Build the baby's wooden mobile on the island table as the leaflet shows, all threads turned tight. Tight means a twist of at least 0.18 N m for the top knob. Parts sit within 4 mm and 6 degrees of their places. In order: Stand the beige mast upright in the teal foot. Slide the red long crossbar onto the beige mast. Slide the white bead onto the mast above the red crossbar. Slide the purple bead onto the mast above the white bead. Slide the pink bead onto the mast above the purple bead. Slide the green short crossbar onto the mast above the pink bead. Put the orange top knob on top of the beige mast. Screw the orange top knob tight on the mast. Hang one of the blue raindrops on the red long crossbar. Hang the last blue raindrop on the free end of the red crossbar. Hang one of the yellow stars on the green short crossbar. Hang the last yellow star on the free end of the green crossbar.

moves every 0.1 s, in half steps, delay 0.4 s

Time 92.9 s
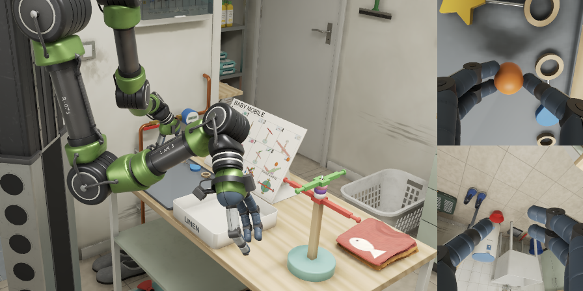C524 R521645468533592480532509594038t500472645i512527647m488527646e435637515 L460723742500600499591501542024t500521645i512480647m488480646e435636653

L591444373496524501500
L592444375496524501500
L592444375497524500500
L595444375497526500500
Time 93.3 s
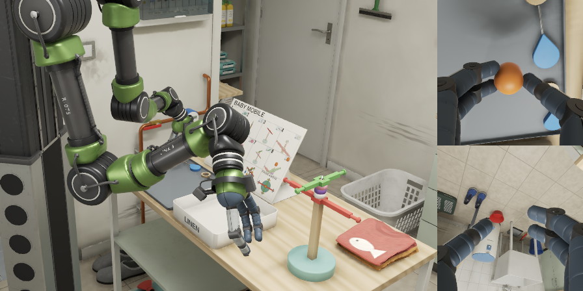C524 R521645468532593480532509594038t500472645i512527647m488527646e435637515 L476713721498600498596503529024t500521645i512480647m488480646e434639635

L597444374497526500500
L596442376496526498500
L596442376496524495500
L596442376496524495500
